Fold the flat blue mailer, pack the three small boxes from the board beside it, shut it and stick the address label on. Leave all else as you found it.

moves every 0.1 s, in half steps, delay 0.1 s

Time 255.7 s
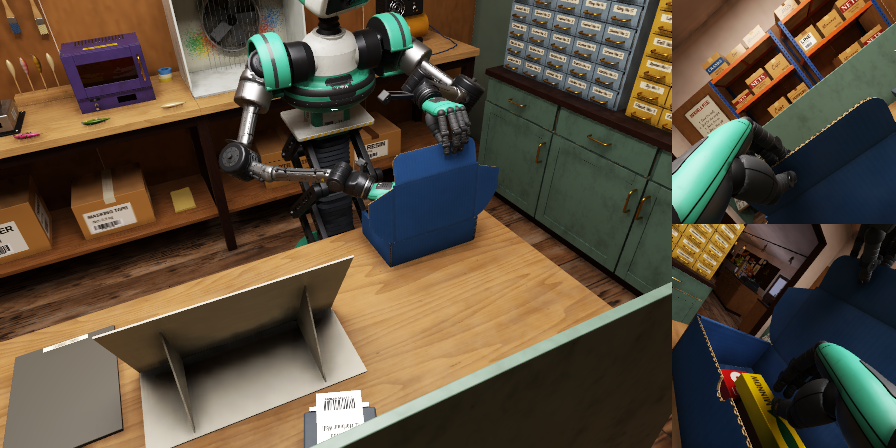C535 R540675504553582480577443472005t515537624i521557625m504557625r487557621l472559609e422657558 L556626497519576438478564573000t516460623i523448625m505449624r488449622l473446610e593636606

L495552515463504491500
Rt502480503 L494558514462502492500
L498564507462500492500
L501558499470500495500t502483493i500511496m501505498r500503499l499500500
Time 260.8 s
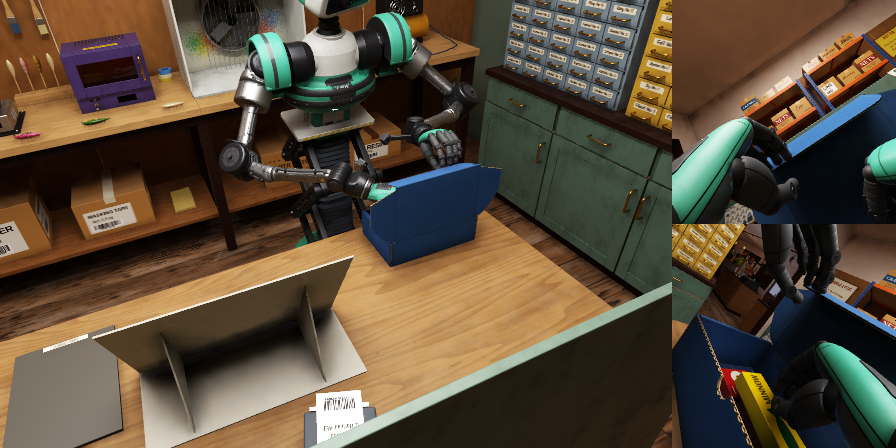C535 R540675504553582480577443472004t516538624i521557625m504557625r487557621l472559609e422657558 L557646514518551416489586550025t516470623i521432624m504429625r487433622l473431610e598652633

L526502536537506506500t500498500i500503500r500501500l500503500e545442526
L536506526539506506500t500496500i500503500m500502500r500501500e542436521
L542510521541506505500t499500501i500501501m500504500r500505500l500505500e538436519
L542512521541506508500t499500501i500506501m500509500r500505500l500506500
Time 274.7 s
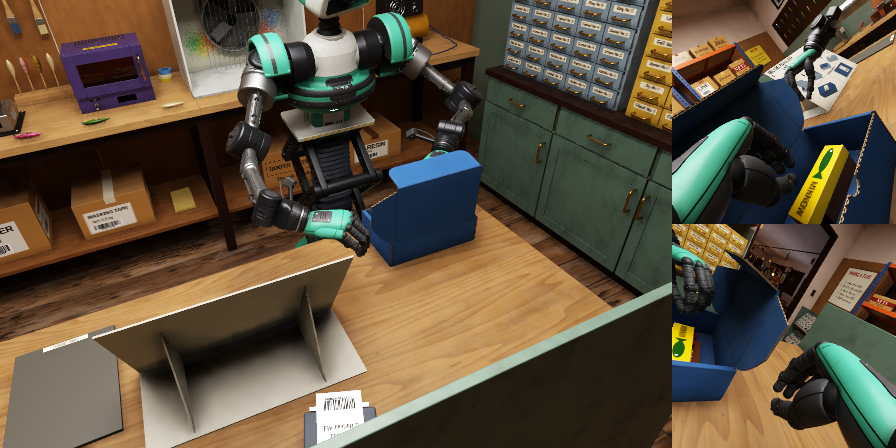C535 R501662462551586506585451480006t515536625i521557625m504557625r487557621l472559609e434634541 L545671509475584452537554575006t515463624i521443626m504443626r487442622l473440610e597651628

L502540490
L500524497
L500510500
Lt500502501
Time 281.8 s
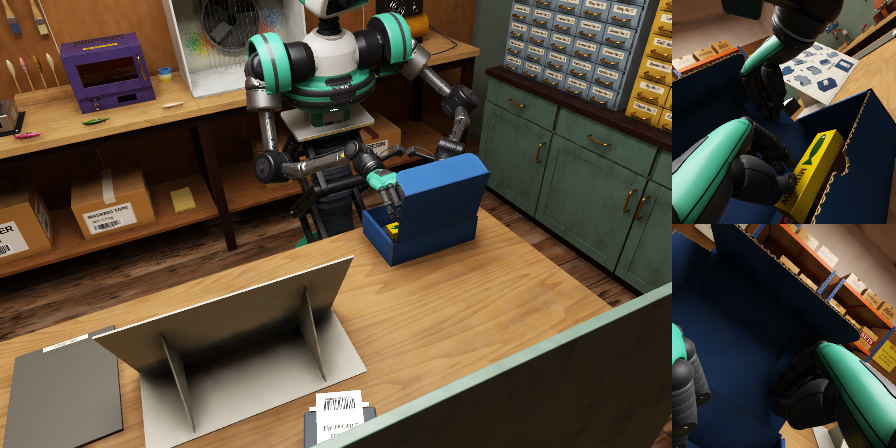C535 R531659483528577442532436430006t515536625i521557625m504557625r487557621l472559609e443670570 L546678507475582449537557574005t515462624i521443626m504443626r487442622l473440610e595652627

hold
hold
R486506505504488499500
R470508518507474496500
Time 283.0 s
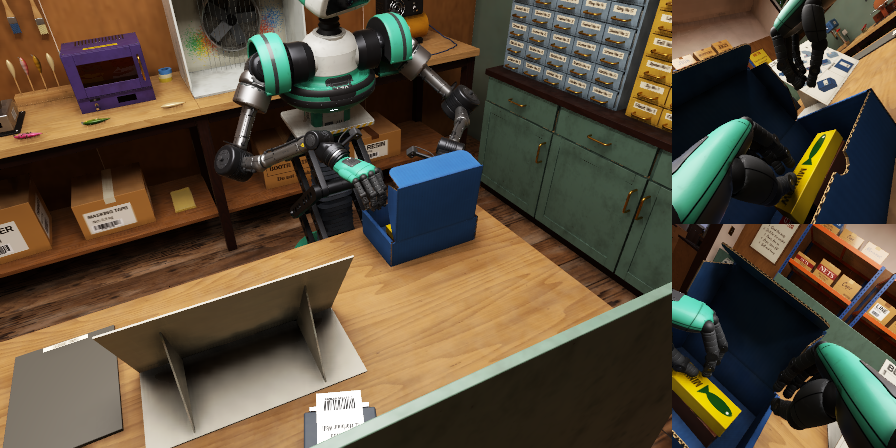C535 R514657499535588467557452433006t515536625i521557625m504557625r487557621l472559609e416662567 L546678507475582449537557574005t516462624i521443626m504443626r487442622l473440610e595652627

R468488528505488517500
hold
hold
R501502499
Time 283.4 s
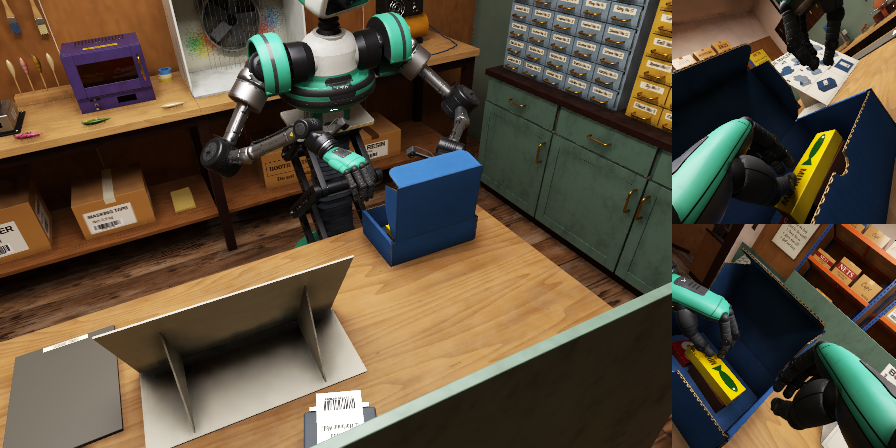C535 R508655504529591471565459436006t515536625i521557625m504557625r487557621l472559609e408656565 L545678507475582449537557574005t515462624i521443626m504443626r487442622l473440610e595652627

hold
hold
hold
R501502496
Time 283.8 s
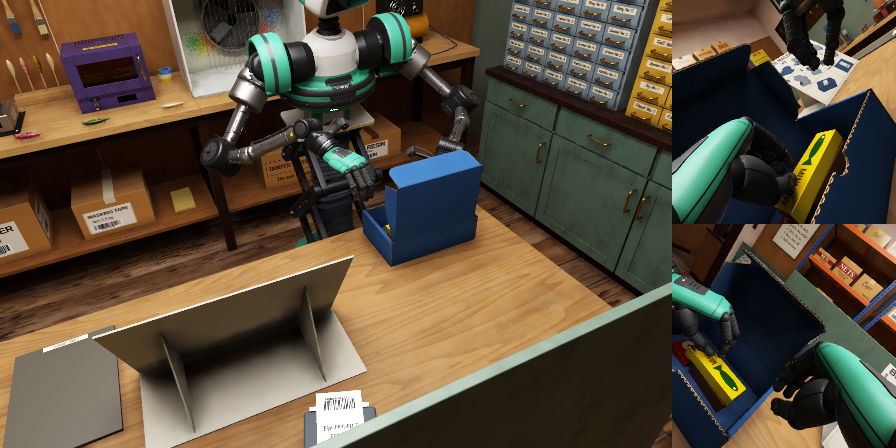C535 R508655504529591471565459436006t515536625i521557625m504557625r487557621l472559609e408656564 L546678507475582449537557574005t515462624i521443626m504443626r487442622l473440610e595652627

hold
hold
hold
hold
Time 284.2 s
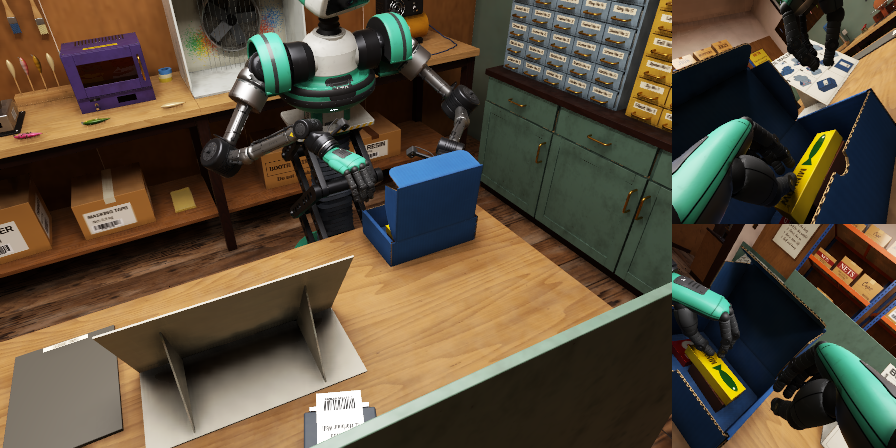C535 R508655504529591471565459436006t515536625i521557625m504557625r487557621l472559609e408656564 L546678507475582449537557574005t515462624i521443626m504443626r487442622l473440610e595652627

hold
hold
hold
hold
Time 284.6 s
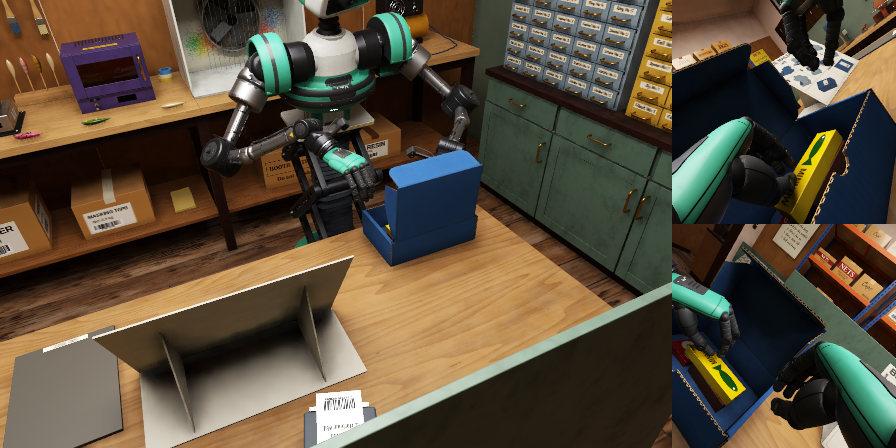C535 R508655504529591471565459436006t515536625i521557625m504557625r487557621l472559609e408656564 L546678507475582449537557574005t515462624i521443626m504443626r487442622l473440610e595652627

R506498503499500499500t500497500i500503500m500502500r500503500l500503500 L498496510
R508494506497502497500t500498500i500502500 L494470523
R511490509496502496500t500495500i500505500m500505500r500505500l500505500 L489444544t499518503
R510488510496502496500t500498500i500502500m500502500r500502500l500502500 L489430563t500508502
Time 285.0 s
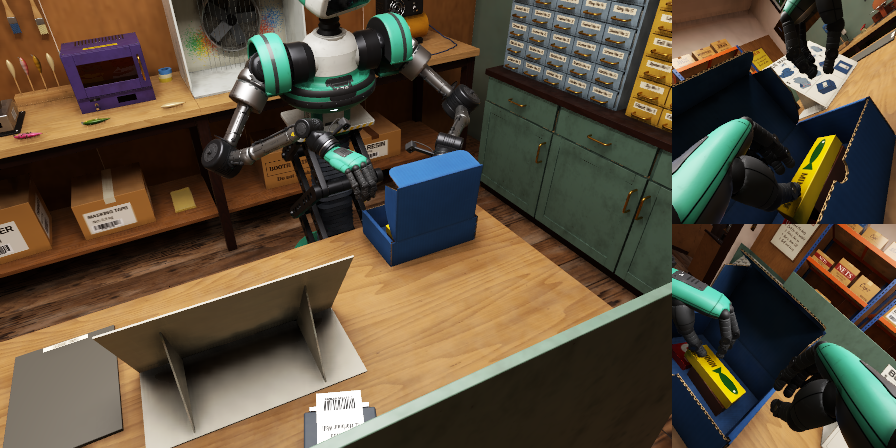C535 R509655504530591470564458436010t515534625i521559625m504559625r487560621l472562609e408656565 L545674510475583450537556574021t515479627i521443626m504443626r487442622l473440610e596652629

R510488510496502496500t500494500i500506500m500506500r500505500l500505500 L511440575t500488499
R510490510496504496500t500498500i500502500m500502500r500501500l500501500 L540464579t501484498i500498500m500498500r500498500l500498500
R511490509494504497500t500493500i500506500m500506500r500506500l500506500 L568488568504510499500t501492497i500492500m500492500r500492500l500493500
R511490509494502497500t501498500i500501500m500501500r500502500l500502500 L587504555509518497500t500505498i500487500m500487500r500491499l500490500e540440559
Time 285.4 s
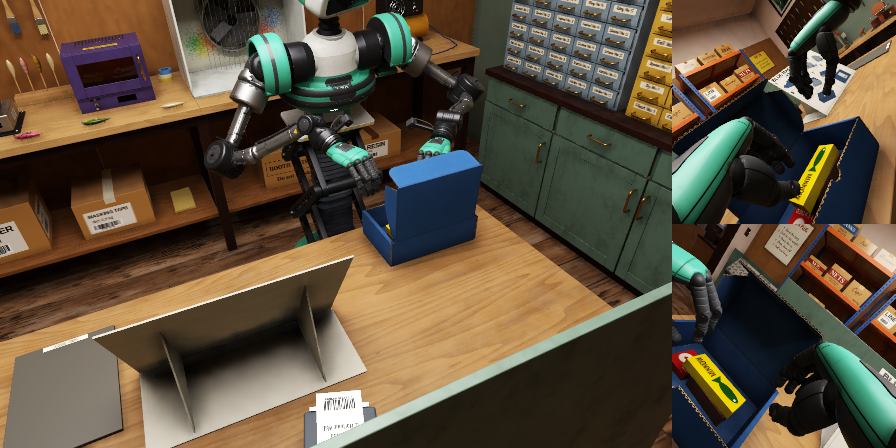C535 R512652506532589467561454436019t514530625i521564625m504564625r487564621l472566609e409658565 L549663525475583450538556574014t515470626i521442626m504442626r487441622l473439610e603647641

R510490507496502496500t501494500i500506500m500506500r500507500l501507500 L600512540510526496500t500513499i500484500m500484500r500488500l499485500e520466541
R508492509496502496500t500499500i500502500m500502500r500502500l501502500 L600518534511532495500t500517500i500483500m500483500r500486500l499483500
R508492509496504496500t500494500i500507500m500507500r500506500l500506500 L603516532510532493500t500513500i500487500m500487500r500487501l500488500
R508490509496504496500t500499500i500501500m500501500r500501500l500501500 L596516530509530494500r500489500l501492499
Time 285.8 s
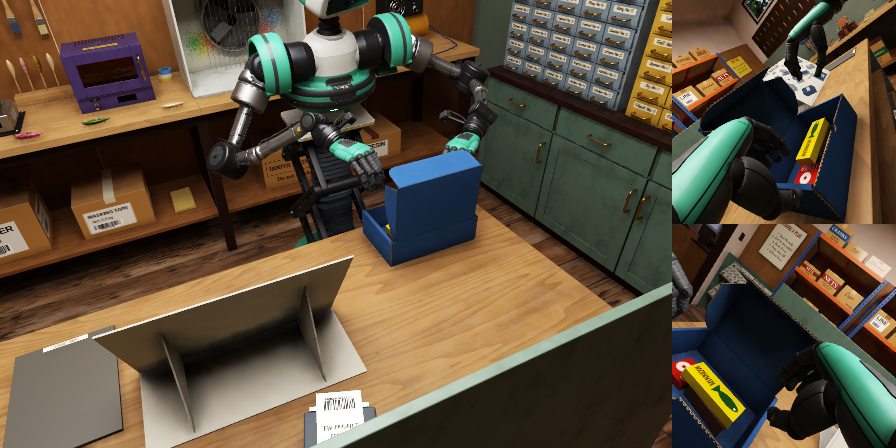C535 R514650508534587463559450437029t515525625i521569625m504569625r487570621l473572609e411659566 L569666534470587461553549569047t515484625i521422626m504422626r487425622l472420610e608639650

R508490509494502497500t500493500i500506500m500506500r500506500l500506500 L562510521506520497500l500496499
R510490510494502497500t500498500i500501500m500501500r500501500l500501500 L524502508503510500500
R508490509496502496500t500493500i500506500m500506500r500506500l500506500
R508492509496502496500t500499500i500501500m500501500r500501500l500501500
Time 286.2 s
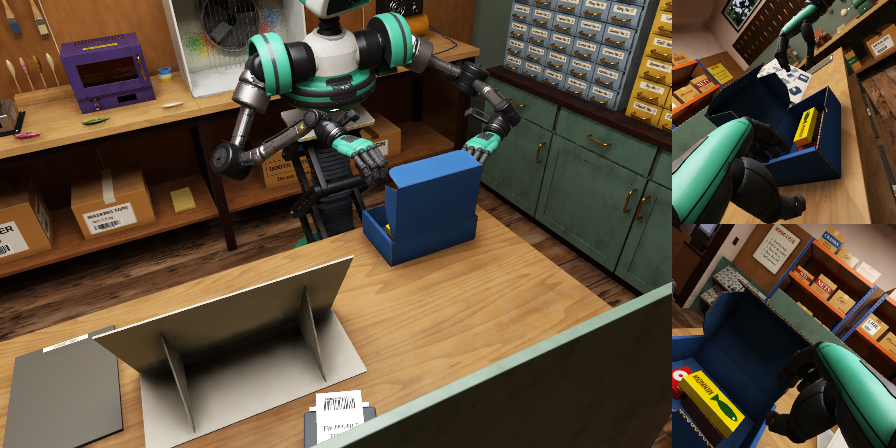C535 R516648510536584459556446438039t515520625i521574625m504574625r487575621l472577610e413662567 L579668537467589468562546564057t515489625i521417626m504417626r487417622l472415609e608639649

R510492507496504496500t500494500i500506500m500506500r500506500l500506500
R511490509496504496500t500499500i500501500m500501500r500501500l500501500
R510488510496502496500t500493500i500506500m500506500r500506500l500506500
R510490510494502497500t500498500i500501500m500501500r500501500l500501500
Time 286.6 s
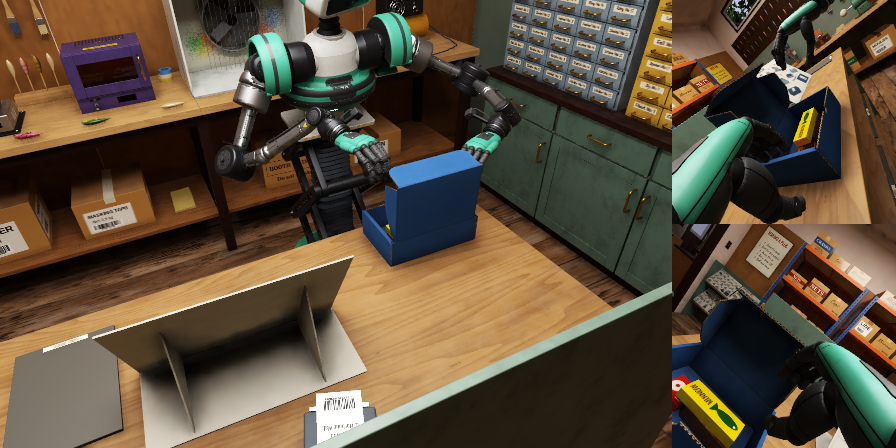C535 R518646511537582456553442438047t515516625i521578625m504578625r487578622l472580610e415663568 L579668537467589468562546564057t515489625i521417626m504417626r487417622l472415609e608639649

R508490509494502497500t500494500i500506500m500506500r500506500l500506500
R508490509496504496500t500499500i500502500m500502500r500502500l500501499
R510490510496504496500t500493500i500507500m500507500r500507500l500506499
R510490510496502496500t500498500i500502500m500502500r500502500l500501499
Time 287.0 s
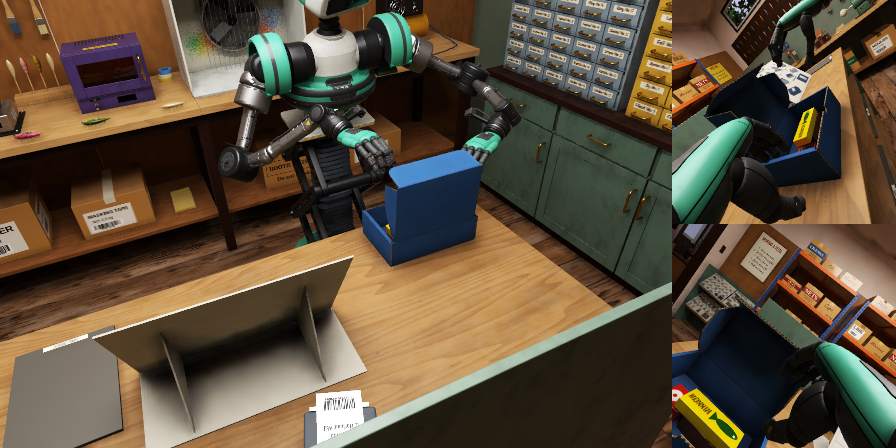C535 R520643513538579452550439439058t515511625i521583626m504584626r487584622l472586609e418665570 L579668537467589468562546564057t515489625i521417626m504417626r487417622l472415609e608639649

R510490507494502497500t500493500i500506500m500507500r500507500l501504500
R510490507496502496500t500497500i500503500m501503500r500503500l500503500
R510490510496502496500t500492500i500508500m501508500r500508500l500507498
R510490510496502496500t500496500i500503500m500503500r500503500l500503499
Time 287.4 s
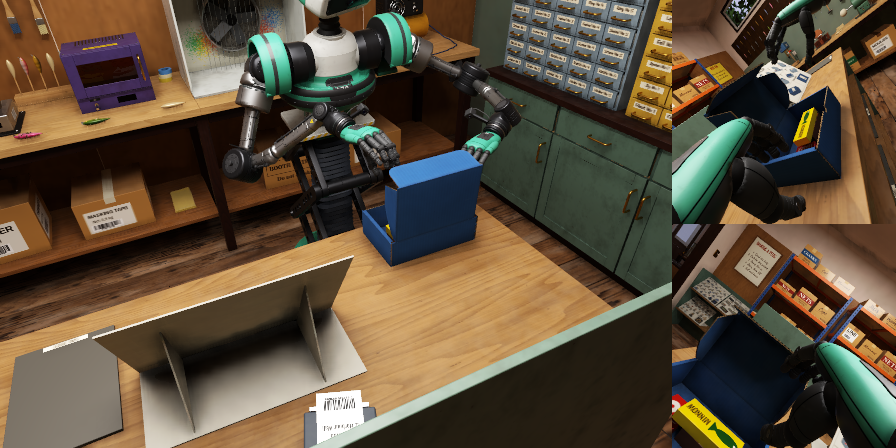C535 R522641514540576449548436440069t515505625i521589626m504589626r487589622l472591609e420666570 L579668537467589468562546564057t515489625i521417626m504417626r487417622l472415609e608639649

R508490509494504497500t500492500i500507500m500507500r500507500l500506497
R508490509496504496500t500496500i500504500m500504500r501504500
R510492510496502496500t500492500i500509500m500509500r501508500l500507497
R511490509496502496500t501496500i500504500m500504500r500504500l499506498
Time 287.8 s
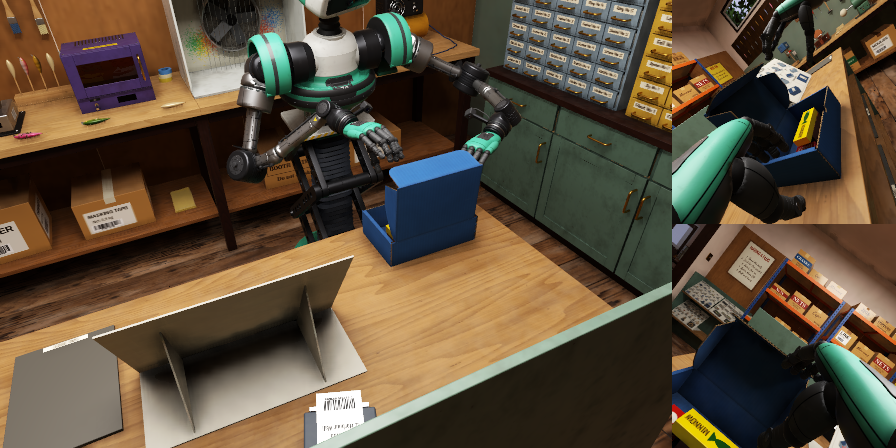C535 R524639516541573446544432441087t514496625i522598626m504597626r488598622l473595607e423668572 L579668537467589468562546564057t515489625i521417626m504417626r487417622l472415609e608639649

R510490507494502497500t501493499i500507499m500508500r500508500l499508496
R508490509494502497500t500494498i500505498m500506499r500507500l499506497
R506494506497502497500
Rt500497499
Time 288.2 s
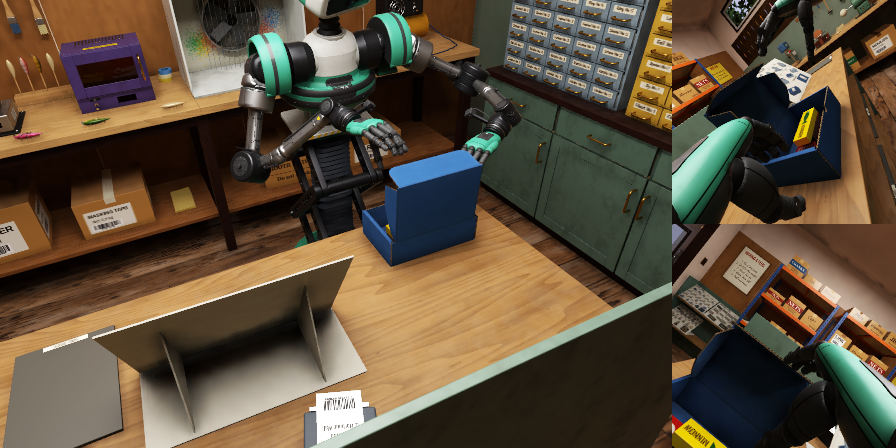C535 R526638518542571443542429443096t515489623i522604624m504605625r488606622l472604603e425669573 L579668537467589468562546564057t515489625i521417626m504417626r487417622l472415609e608639649

Rm500501500
hold
hold
hold
R499498501
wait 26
L499506482500508497500
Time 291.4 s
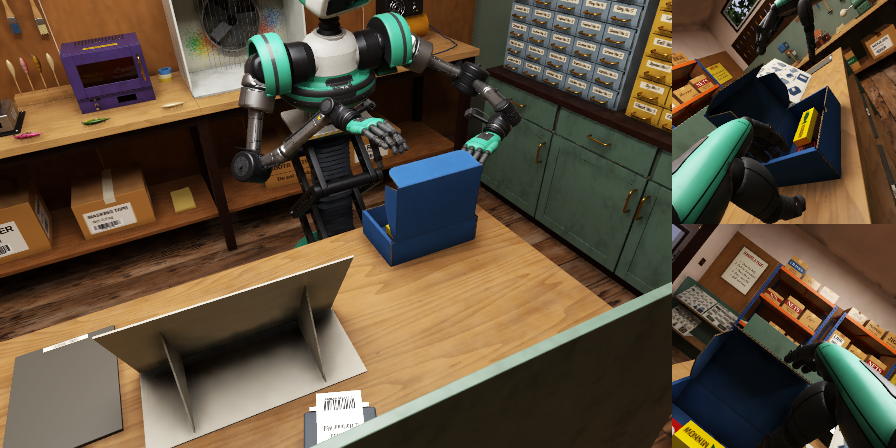C535 R525637518542571443541429443096t515488623i522606624m504606625r488607622l471604602e426669573 L579668537467589468562546564057t515489625i521417626m504417626r487417622l472415609e608639649

L498510460500516497500
R500500500 L495514449500520497500
L495514452500520497500
L495516466500514497500
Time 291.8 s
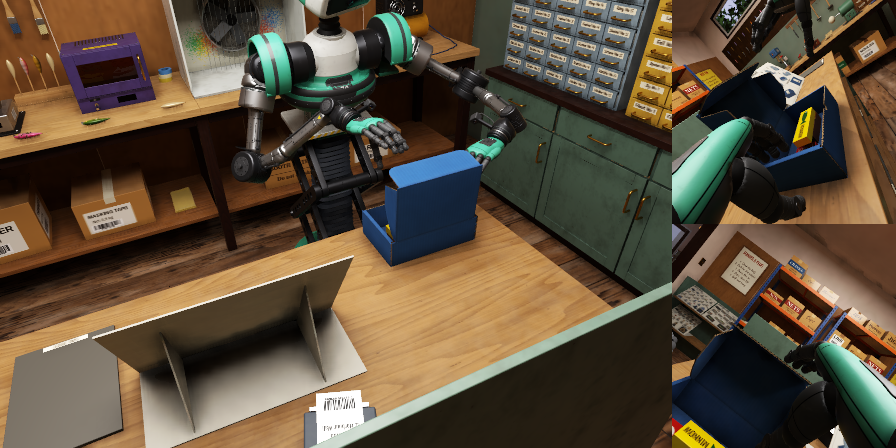C535 R526637518542571443541429443096t515487623i522606624m504606625r488607622l471604602e426669573 L579670531466589471568545558057t515489625i521417626m504417626r487417622l472415609e605642639

L496518479501508499500
L499522493501504499500
L500522497
hold
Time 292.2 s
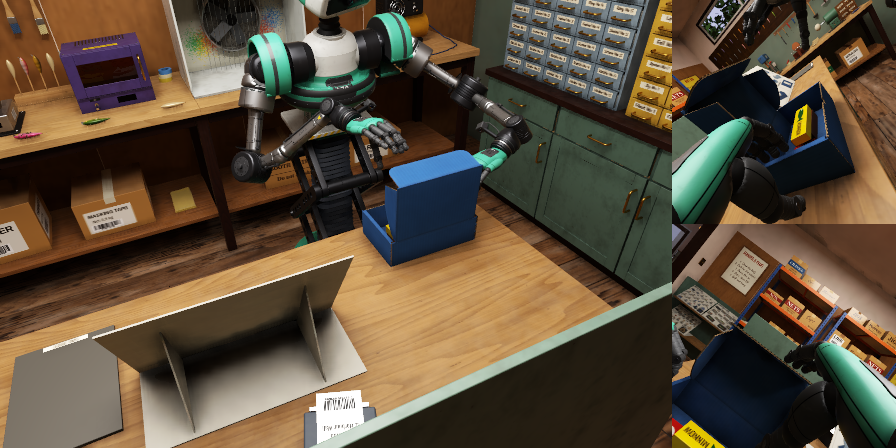C535 R526637518542571443541429443096t515488623i522606624m504606625r488607622l471604602e426669573 L578674526464590474573544553057t515489625i521417626m504417626r487417622l472415609e602644630

L500506500
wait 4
Lm501500500
hold
hold
hold
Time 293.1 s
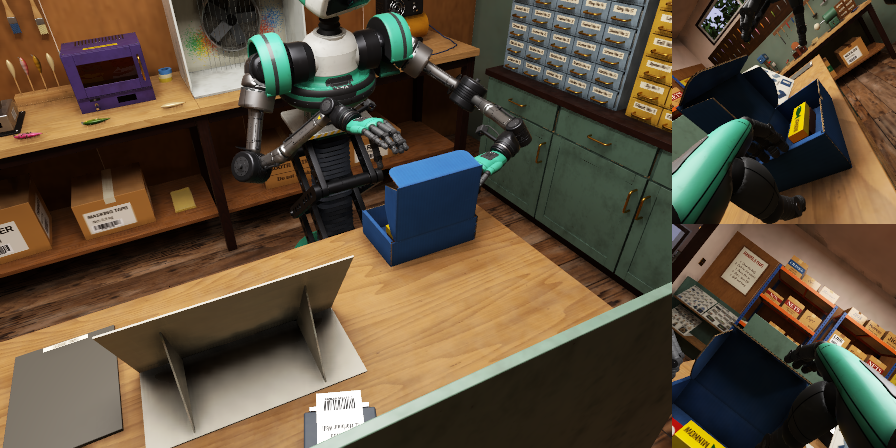C535 R526637518542571443541429443096t515487623i522606624m504606625r488607622l471604602e426669573 L578676526465590474573544553058t515489625i521417626m504417625r487417622l472415609e602645630

L499504501
L499508501
L499512501m500501500
L497514500
Li500501499
hold
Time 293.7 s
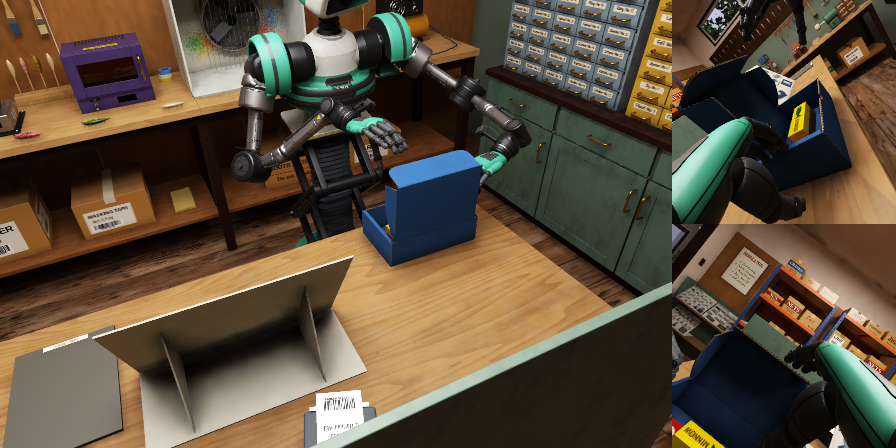C535 R525637518542570443541429443096t515488623i522606624m504606625r488607622l471604602e426669573 L578676526464589473572545552059t515489625i521416626m504416625r487417622l472415609e601645630

Li499502500
Lm500503501
Li499503500
L500516500i500503500m500504501
hold
Li500503500
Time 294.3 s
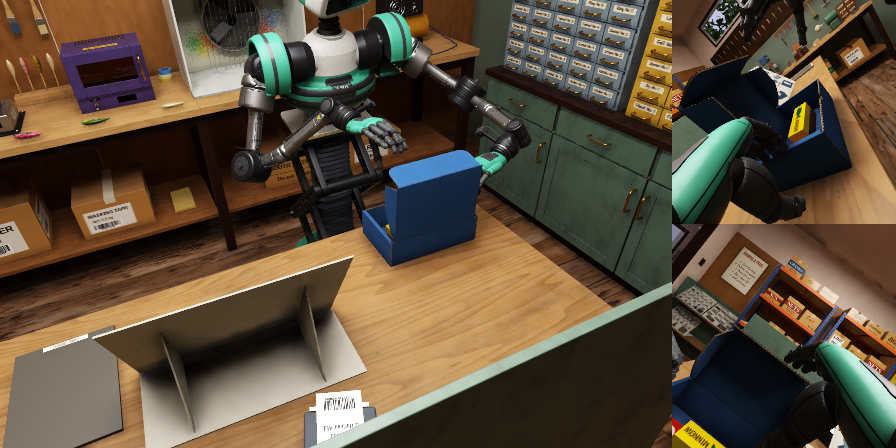C535 R525637518542570443541429443096t515488623i522606624m504606625r488607622l471604602e426669573 L578676526464589473572546552059t515489625i521416625m504416625r487417622l472415609e601645630

L497518500
Li500504500m500505501
R503500497
R530502479497510500500
R567500457492526497500e596508490 L500520500i500504500
R592502442490532496500e619496482
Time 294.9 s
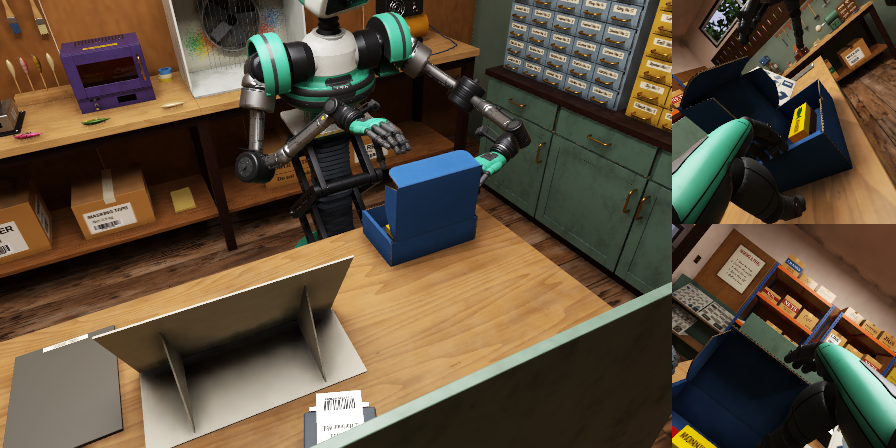C535 R531637514538569438536427441096t515487623i522606624m504606625r488607622l471604602e435670572 L578676526464589472572546552058t515489625i521417625m504416625r487417622l472415609e601645630

R596502438490532496500e604472461
R578508431492522497500e563450436 Li500504500
R552514422494510497500e524444430 L497520500m499505501
R528524426e506462455
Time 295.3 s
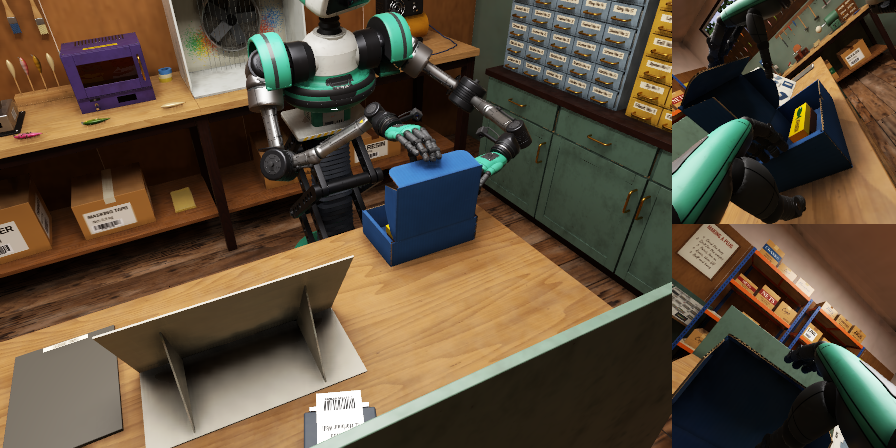C535 R547638500528564429525423441096t515487623i522606624m504606625r488607622l471604602e450662561 L578676526463589472572546552058t515489625i521416625m504416625r487417622l472415609e601645630

R518532444499500499500e503484483 Lm499506502
R510538470496500499500e497502500
R503540494494500497500 Li500504500
R493532518
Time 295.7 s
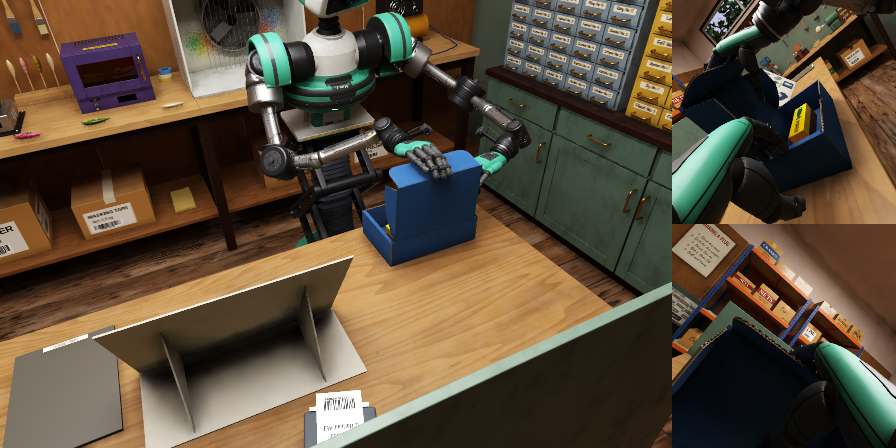C535 R549644493529563428524422442096t515487623i522606624m504606625r488607622l471604602e450660559 L578676526463589472572546552058t515489625i521418625m504416626r487417622l472415609e601645630

R484518538
R479516551i499498501 Lm500506500
R478518552506500503500i499496502 Lm500504500
R478522549510500504500i499494502
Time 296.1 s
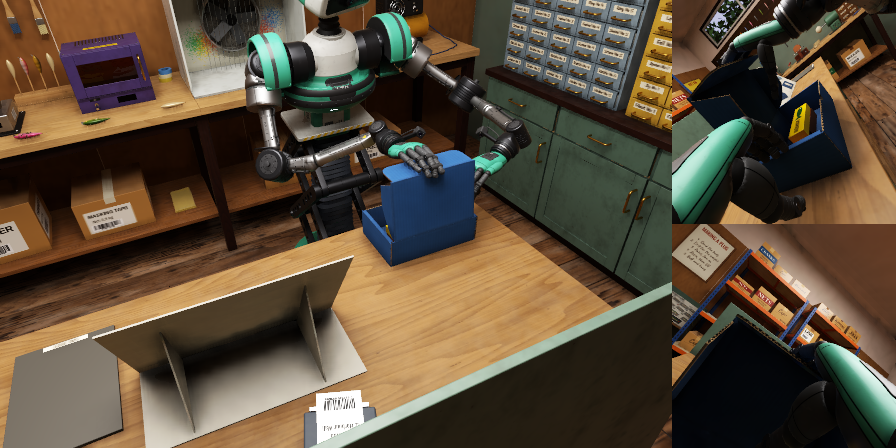C535 R546647502530561427523421443096t515487623i521610622m504606625r488608622l471604602e446664563 L578676526463589472572546552057t515489625i521418625m503418626r487417622l472415609e601646630

R479524548514500506500i499492503e481512515 Lm500504499
R481528546518500507500i499491503r500498500e487510512 Lm501504499
R482528542522500512500i499491503e496508513
R485522534529502513500i500490503e507506510
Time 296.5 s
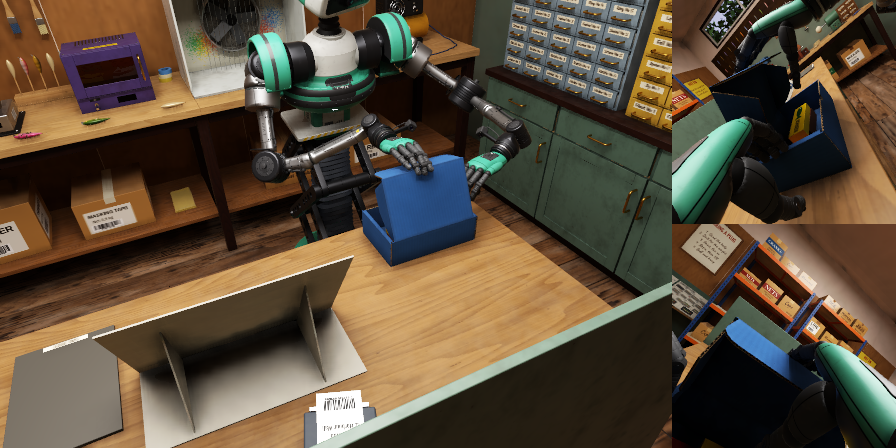C535 R541651514527570434527428435096t515487623i521609623m504606625r488607622l471604602e442668568 L578676526463589472572546552057t515489625i521417625m504418626r487417622l472415609e601646630

R488516525537502515500t500503501i500487504m500497500r500497500l501498501
R491512520539500518500t500501500i500490503m500499500r499500500l501500500e527492491 Lm500503499
R493506518538500516500t500503501i500490503m500497500r500498500l500498501e525480474
R496500510534500515500i500492502e522470462 Li500503501
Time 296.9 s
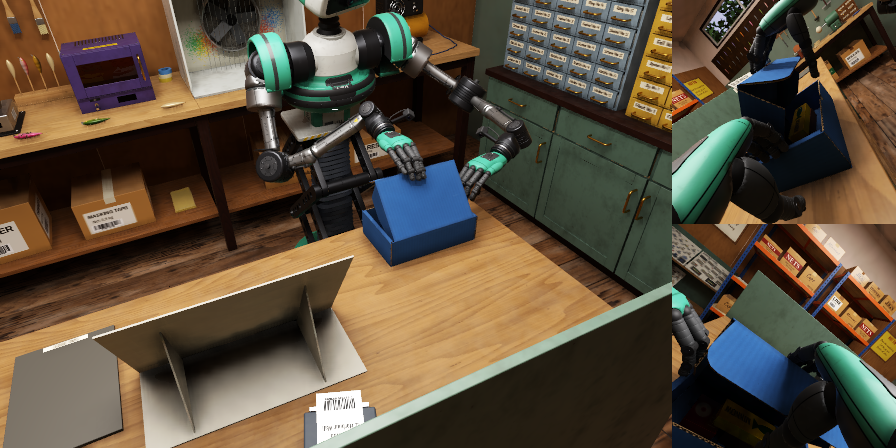C535 R538654519519586453532450420096t515489623i521600626m504605625r487605622l472603603e446666566 L578676526463589472572546552056t515489625i521416625m504420625r487417622l472415609e601645630

R499496501529500513500t500504501i500493502r500499500l500501500e522466459 Lm500498500
R500494497528500512500t500504501i500501500r500495500l500498501e521464461
R500494494527500510500t500509502i500501500m500498501r500493500l500494503e520464464 L496520499i500505500m500497500
R502494493527500510500t500512502i500498500m500496500e519462465
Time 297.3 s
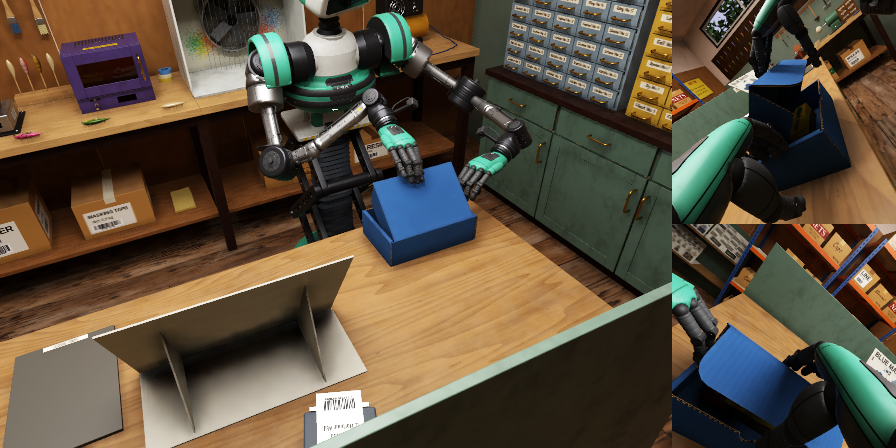C535 R538653521511595471536469412091t515495625i521599626m504603625r488599622l472598606e450659558 L579676526463589473572546552058t515489625i521416626m504418625r487417622l472415609e601645630

R502494493527500510500t500506501i500498500m500498500e518460466
R502494493524500510500t500503500i500498500m500499500r500499500e515464472 Li500506500
R502496493518500507500t500501500i500497500m500499500r500498500l500501500e510474479
R502500493513500504500 L496520499
